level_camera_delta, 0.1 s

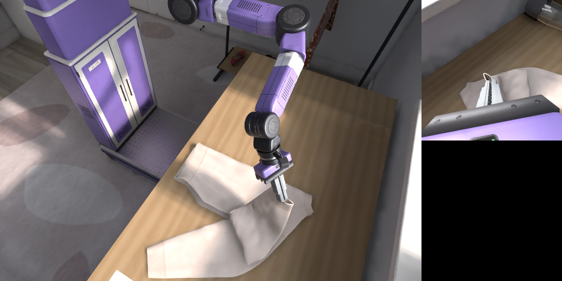R 226 809 348, 32 83 -45, -81 0 -58, 4. Camera 1016, 0 82 57, 100 0 0

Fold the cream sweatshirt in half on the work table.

R466473467497507498497
